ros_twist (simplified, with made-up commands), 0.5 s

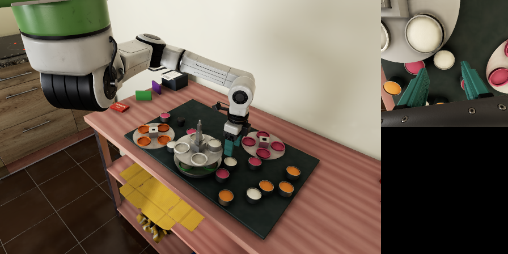R 754 -101 107, 0 0 -100, 98 21 0, 56. Base. Camera 165 -450 684, 58 55 -59, 70 -71 2

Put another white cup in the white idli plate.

twist: {linear: {x: 0.000, y: -0.003, z: -0.072}, angular: {x: 0.00, y: 0.00, z: 0.00}}
gripper: {position: 0.056}
cmd_vel: {linear: {x: 0.000, y: 0.000}, angular: {z: 0.000}}
